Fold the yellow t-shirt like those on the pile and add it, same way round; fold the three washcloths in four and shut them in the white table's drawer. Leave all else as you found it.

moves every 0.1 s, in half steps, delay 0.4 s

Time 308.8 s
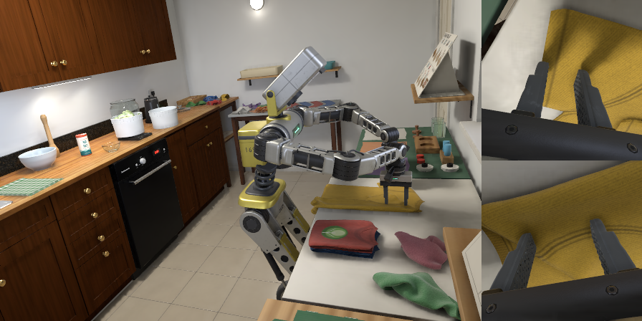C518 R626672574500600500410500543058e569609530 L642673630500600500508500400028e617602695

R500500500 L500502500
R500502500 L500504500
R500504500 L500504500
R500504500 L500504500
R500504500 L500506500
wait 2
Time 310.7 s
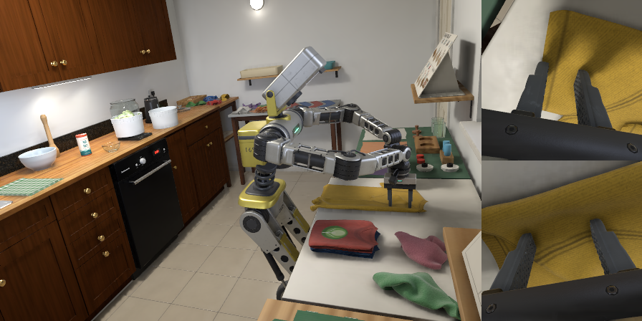C518 R630674572500600500409500541058e571610533 L644674628500600500511500401028e618603693

R526504490500496500500 L519504493500496500500
R523504492 L517504494500496500500
R519504493499496498500 L513504495
R517504494 L511504496499498498500
R515504495500498500500 L509504497
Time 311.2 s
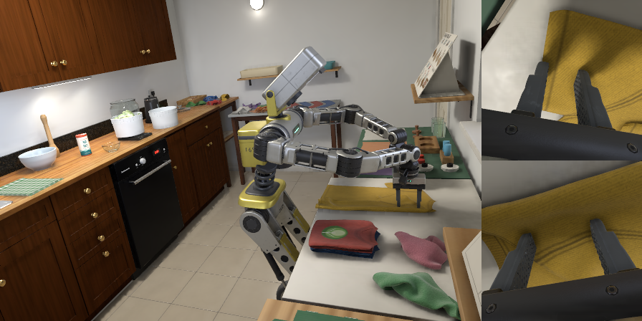C518 R638674570500600500407500538058e573609539 L649674626500600500514500401028e619604690

R509504497 L508504497500498500500
hold
hold
hold
R501504497
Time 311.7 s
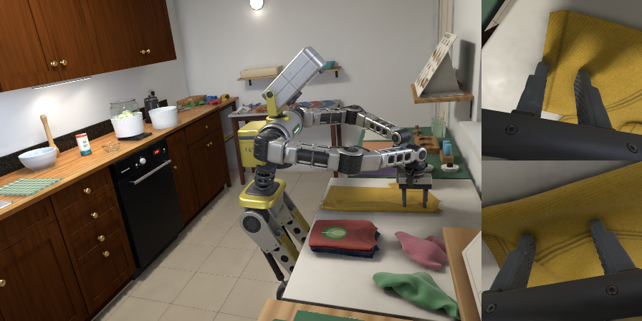C518 R642674568500600500406500535058e575609543 L653674625501600500516500401028e619604687

L503506501
R501504496
hold
R498502494
R497502492
R497504492498502501500
R497504492500504500500
R497502491
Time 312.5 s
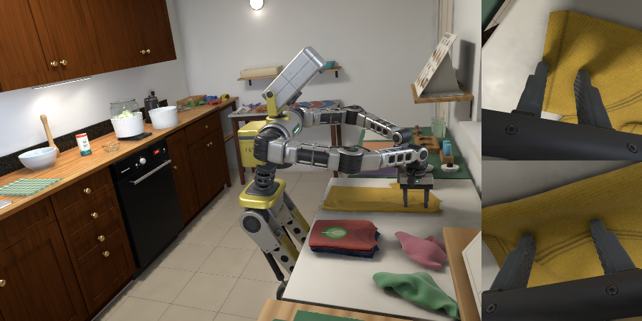C518 R643674568500600500406500535058e576609543 L653674625500600500517500401028e619604687

R496504489501502502500
R496502489498504501500
R495502487
R495502485500502500500
R495502485501502502500
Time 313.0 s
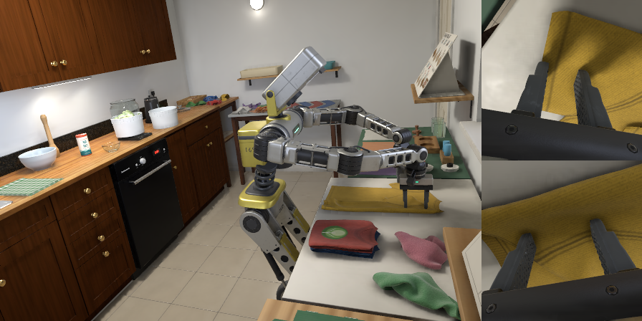C518 R642674566501600500407500537058e575609541 L653674625500600500517500401028e619604687

R495504487
R495502487500502500500
R495502487500504500500
R495502485
R495502487
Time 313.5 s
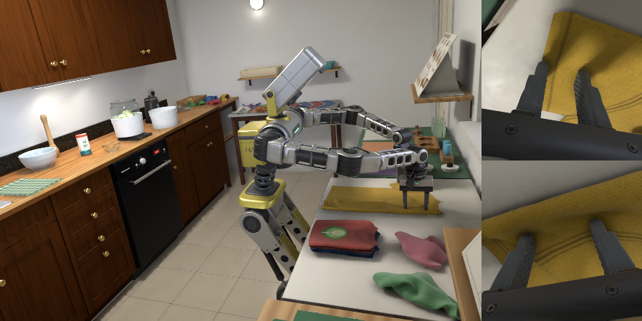C518 R641674563500600500408500539058e573609538 L653674625500600500517500401028e619604687

R495502487500502500500
hold
hold
hold
R500500500
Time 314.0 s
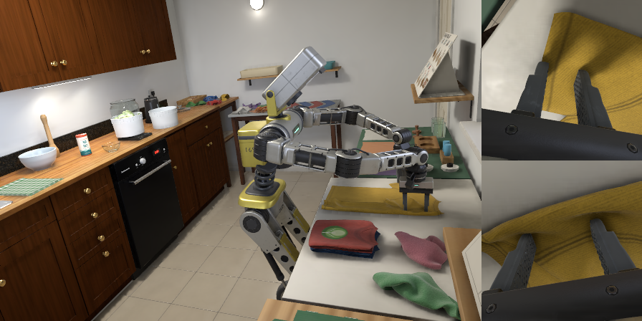C518 R639674559500600500409500541058e572609535 L653674625500600500517500401028e619604687

R500490500498500501497
R500478500
R498470501500500500497
R498466501502500499495
R497468503
R495474504500498500500
